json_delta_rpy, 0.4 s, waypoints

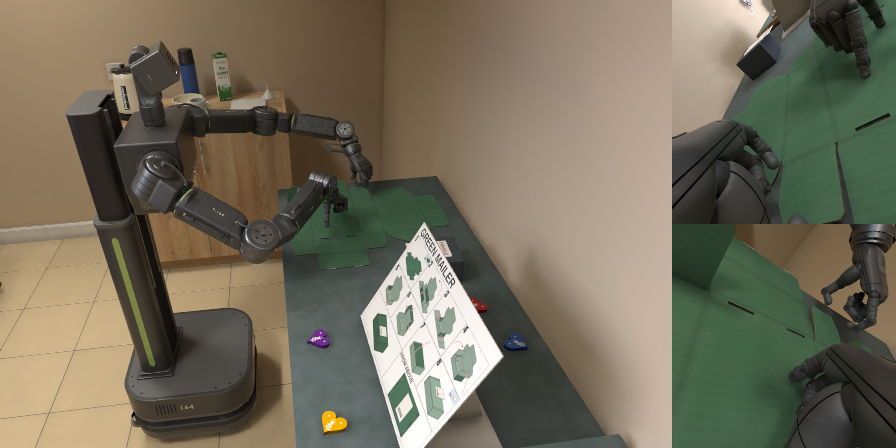R 548 -1 770, 0 -1 -100, 50 87 -1, 63, tips 13 -12 102, 13 91 103, 5 37 63, -9 34 55, -18 33 51. L 666 168 787, 6 -13 -99, -38 92 -14, 28, tips 15 -12 90, 13 -69 92, 5 -37 63, -8 -33 56, -18 -33 50. Base. Camera 407 -1461 1662, 9 84 -53, 99 -12 -3

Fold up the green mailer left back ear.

{"right": {"position": {"x": 0.0, "y": 0.2, "z": -12.2}, "rotation": {"roll": 0.4, "pitch": -0.1, "yaw": 0.0}, "grip": 0.73, "thumb": {"thumb_x": 0.0, "thumb_y": 5.0, "thumb_z": 1.1}, "index": {"index_x": 0.7, "index_y": 4.5, "index_z": -2.8}, "middle": {"middle_x": 0.1, "middle_y": -0.1, "middle_z": -0.2}, "ring": {"ring_x": -0.1, "ring_y": -0.2, "ring_z": 0.6}, "little": {"little_x": 0.3, "little_y": 0.1, "little_z": -0.1}}, "left": {"position": {"x": 1.0, "y": -0.8, "z": -30.3}, "rotation": {"roll": -1.7, "pitch": -0.4, "yaw": -0.1}, "grip": 0.37, "thumb": {"thumb_x": -1.2, "thumb_y": 2.1, "thumb_z": 0.0}, "middle": {"middle_x": 0.0, "middle_y": 0.0, "middle_z": 0.7}, "ring": {"ring_x": 0.0, "ring_y": 0.1, "ring_z": -0.1}, "little": {"little_x": 0.2, "little_y": 0.0, "little_z": 0.1}}}
